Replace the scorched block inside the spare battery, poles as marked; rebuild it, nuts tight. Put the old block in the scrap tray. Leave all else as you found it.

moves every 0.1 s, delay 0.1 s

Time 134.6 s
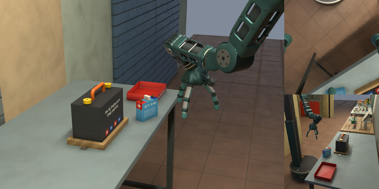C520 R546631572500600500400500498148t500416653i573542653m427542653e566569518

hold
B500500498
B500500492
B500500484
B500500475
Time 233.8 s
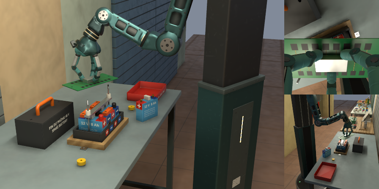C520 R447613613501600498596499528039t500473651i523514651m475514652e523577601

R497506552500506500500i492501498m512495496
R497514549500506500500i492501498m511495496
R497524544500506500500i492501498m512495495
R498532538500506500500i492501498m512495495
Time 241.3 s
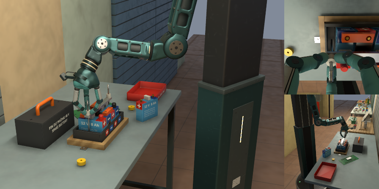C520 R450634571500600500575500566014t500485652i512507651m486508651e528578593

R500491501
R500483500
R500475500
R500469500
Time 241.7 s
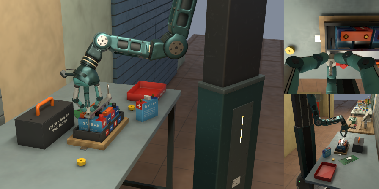C520 R450629572500600499575500566014t500485652i512507651m486508651e528578593

R500467500
R501470497500499500500
R501478492501498500500
R503493480501497499500
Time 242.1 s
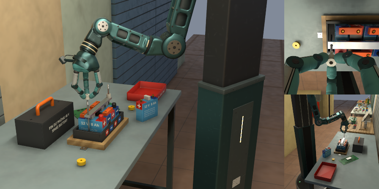C520 R450616571500600500574501567014t500485652i512507651m486508651e526578593

R505507469500496499500
R507520460500494500500
R508528456500493500500
R509533455499493500500
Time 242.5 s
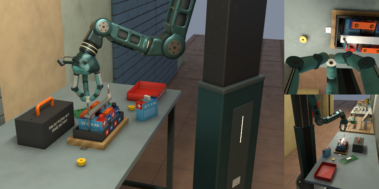C520 R453620557500600501569499572014t500485652i512507651m486508651e526577589

R508534456499493500500
R508536457499493501500
R508536458499492501500
R508536458499492500500
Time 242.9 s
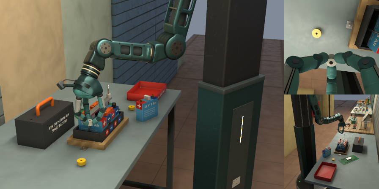C520 R456635539500600501561500579014t500485652i512507651m486508651e524576584

R508536457499493500500
R507536458499493501500
R506537460499493501500
R505535471499494500500
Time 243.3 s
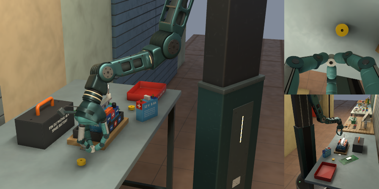C520 R460650521500600501552500585014t500485652i512507651m486508651e516572573

R503531483499496500500
R501524494
R499515499
hold
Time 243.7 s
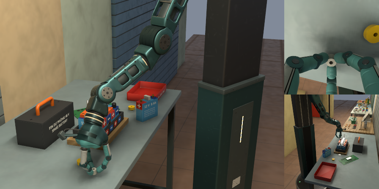C520 R461662514500600500548500588014t500485651i512507651m486508651e509566565

hold
hold
hold
Rt500504498i496497498m504498498
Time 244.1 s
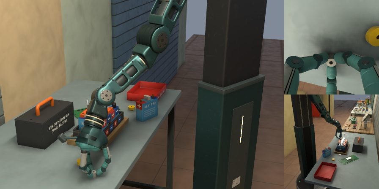C520 R460663514500600500548500588014t500485651i512507651m486508651e509566565

R500499500t500501499i499499499m501499499
Rt500499500i501500500m499500500
Rt500499500i501501500m499501500
Rt500498500i502501500m498501500
R500498500t500497500i502501500m498501500
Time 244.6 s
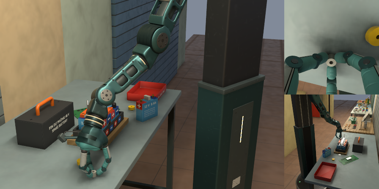C520 R460663514500600500548500588017t500483652i514508651m485509651e509566565

R500492500t500494500i505503500m495503500
R500485501t500491501i509505501m492505501
R501477505t500492501
R501471512500502500500i506503501
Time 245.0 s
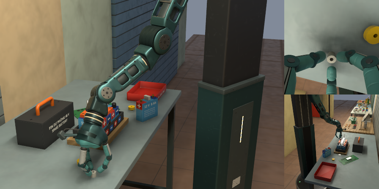C520 R460658514500600500548500588031t500476652i520511652m479512652e514570570

R501472526500503500500
R502476539500504500500t500499500i502501500m499501500
R502479547501505500500
R502480549501505500500
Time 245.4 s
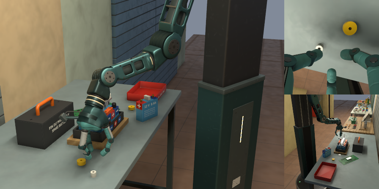C520 R461647527500600499552501585039t500472653i524514652m476514652e524576582

R502481550500505500500
R502481550500504499500
R501481550501504499500
R501481549501505500500
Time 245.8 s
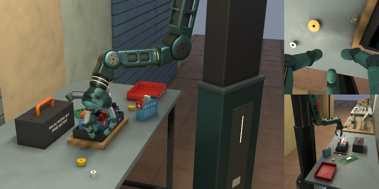C520 R462639548500600499558501582040t500472653i524514652m476514652e533579591

R502482549501505500500
R502481550501505500500
R502481550501504500500
R502481549500504500500
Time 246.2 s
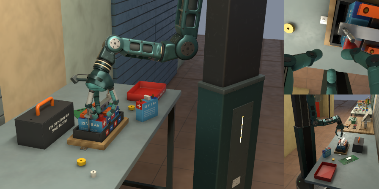C520 R463631569500600499564501577040t500472653i524514652m476514652e539579595

R501481550501505500500
R501481550501505499500
R501482550501505499500
R501482549501505500500
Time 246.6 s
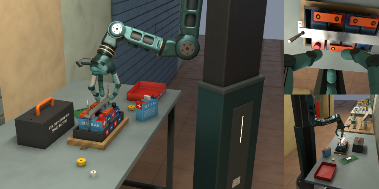C520 R464622590500600499569501573040t500472653i524514652m476514652e540579596

R502482548501504500500
R501483547501504499500
R501491539500504499500
R501501528
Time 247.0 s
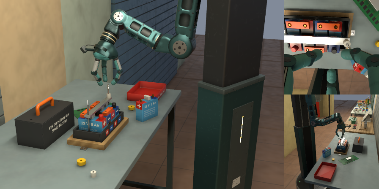C520 R464615610500600500573500568040t500472653i524514652m476514652e535579599

R501516516501502500500
R500528506
R500535501
R500535500
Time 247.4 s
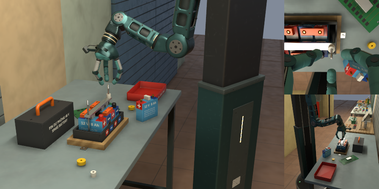C520 R465623616500600500575500566040t500472653i524514652m476514652e536579599

R500528500500500500500
R500518500
R500508500
hold
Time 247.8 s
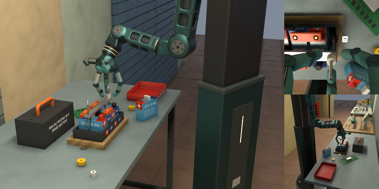C520 R465634616500600500575500566040t500472653i524514652m476514652e537579599

hold
R501500499t500503500i498499500m502499500
R502500499t500509500i493496500m507496500
Rt500512500i490494500m510494500
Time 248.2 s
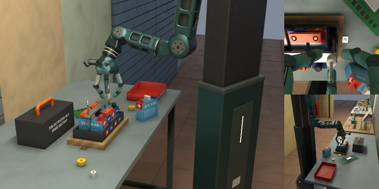C520 R465634616500600500575500566037t500474653i524514652m477514652e537579598

R500500500500501500500t500511500i490494500m510494500
R500500500t500505500i496498500m505497500
Rt500503500i496497500m504498500
Rt500503498i497498498m503498498
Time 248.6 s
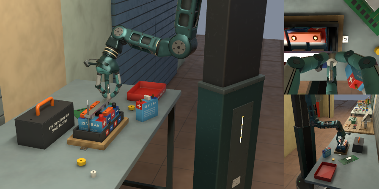C520 R465634616500600500575500566016t500485653i515508653m485508653e538579598

Rt500504498i496498498m504497498
Rm505497497
Rt500504498i496498498
R500496500
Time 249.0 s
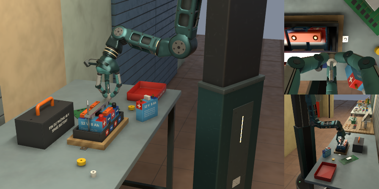C520 R465634616500600500575500566014t500485652i514508652m486508652e538579598

R500491500
R500483500
R500475500
R500469500
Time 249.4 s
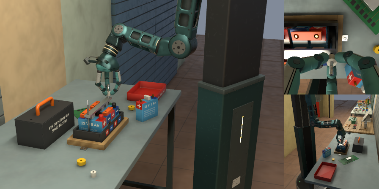C520 R465629616500600500575500566014t500486652i513508652m487508652e537579599

R500468501
R502471503500499500500
R506476508
R515485518500498499500
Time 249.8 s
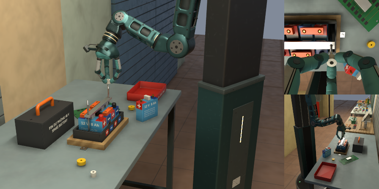C520 R466616617499600500575500566014t500486652i513508652m487508652e535579600

R522495527500497499500
R524509529500496500500
R522524527500496500500t500504498i496497498m505497497
R518539522500496499500t500505498m505496497
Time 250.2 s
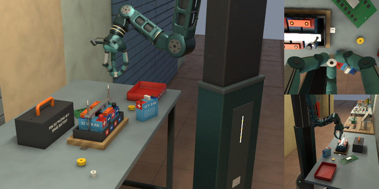C520 R475616627499600500572500570014t500486652i513508652m487508652e537579601

R513548516500496500500i495497497m506496497
R509553511500496500500i494496497m506496497
R507554509501496500500t500506498i494496497m507495497
R507554509501496500500t500506497i494496497m507495496
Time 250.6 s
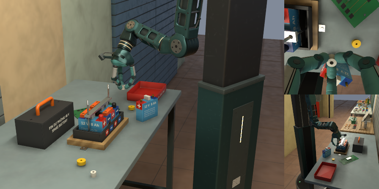C520 R480637634500600499568501574013t500486652i513508652m487508652e538579601

R506553508501495500500m507495496
R504545505501496500500
R502536502500497500500
R501524501
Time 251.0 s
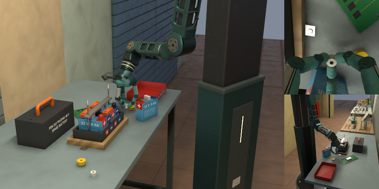C520 R482658637500600500563500578013t500486652i513508652m487508652e535579605

R501514500
R500507500
R500502499
hold
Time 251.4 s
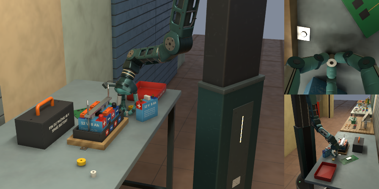C520 R482663637500600500562500578013t500486652i513508652m487508652e534578606

hold
R500499500t500504498i496497498m505496497
Rt500501499i499499499m502499499
Rt500499500i501500500m499500500
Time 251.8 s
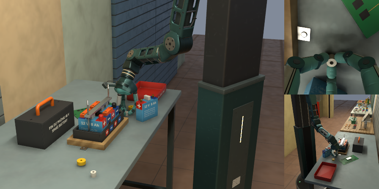C520 R482663637500600500562500578014t500485652i513508652m487508652e534578606

Rt500499500i501501500m499501500
Rt500498500i502501500m498501500
R500498500t500498500i502501500m498501500
R500492500t500494500i505503500m495503500
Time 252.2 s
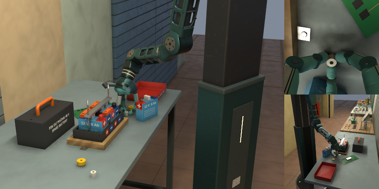C520 R482663637500600500562500578018t500483652i515509652m485509652e534578606

R500484500t500489500i510506500m491505500
R498471499500501500500t500488500m491505500
R494461498500502500500m493504500
R489454496500502500500
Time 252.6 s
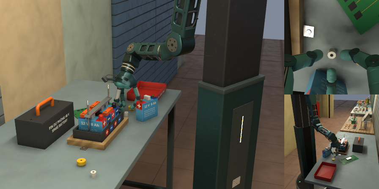C520 R481651636500600500563500577040t500471652i524514652m476514652e536579603

R484452494500503500500i502501500
R481452494500503500500
R480452493500503500500
R478453490500503500500
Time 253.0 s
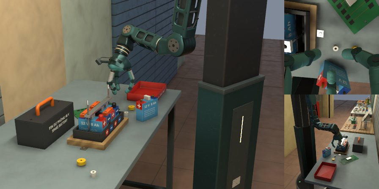C520 R474631634500600501567500575044t500470652i526515652m474515652e535579603

R477457485499503500500
R474465477499503500500
R473474470500503500500
R473487462500503500500
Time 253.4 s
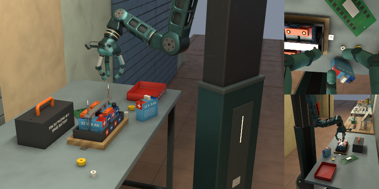C520 R463616625500600501570500572044t500470652i526515652m474515652e529578604

R475499456499503500500
R481510454499503500500
R488518455500503500500
R497527458500503500500
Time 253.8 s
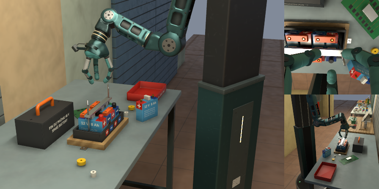C520 R455619606501600500573499568044t500470652i526515652m474515652e529578600

R502533463
R504535476499502501500
R502533488
R501526496
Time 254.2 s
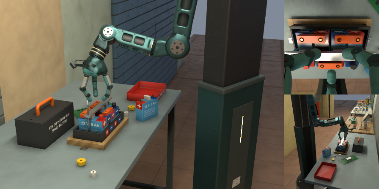C520 R456633594501600500575499566044t500470652i526515652m474515652e534579597

R500517499
R500509500
hold
hold
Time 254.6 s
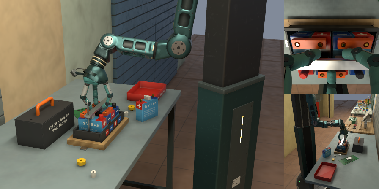C520 R455637594500600500575500566044t500470652i526515652m474515652e534579597

hold
Rt500505500i496498500m504498500
Rt500510500i492495500m509495500
Rt500511500i491495500m510494500
Rt500511500i491495500m504498500
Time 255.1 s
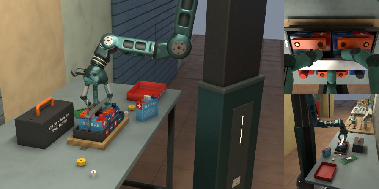C520 R456637594500600500575500566033t500476652i522512652m478513653e534579597

Rt500500499i500500499m502499499
Rt500502498i497498498m507496497
Rt500503497i495497496m510494495
hold
